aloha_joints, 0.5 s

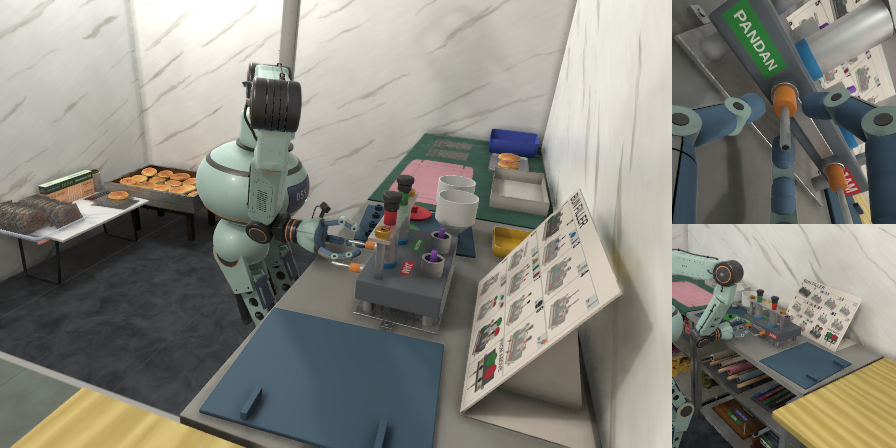R joints 61 79 126 114 107 -142, 343 -226 55, 100 1 1, 1 -87 49, 31, tips 0 -24 146, 21 11 146, -20 11 146. Torso joints 313. Base. Camera 605 -1171 543, -29 86 -41, 94 34 5
[1.059, 1.387, 2.197, 1.996, 1.862, -2.486, 0.22, 0.000, -0.024, 0.146, 0.021, 0.011, 0.146, -0.020, 0.011, 0.146, 0.313, 0.000, 0.000, 0.000]

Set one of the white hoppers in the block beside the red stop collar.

[1.332, 1.251, 2.366, 1.645, 1.707, -2.417, 0.78, 0.000, -0.066, 0.147, 0.057, 0.033, 0.147, -0.057, 0.033, 0.146, 0.313, 0.000, 0.000, 0.000]
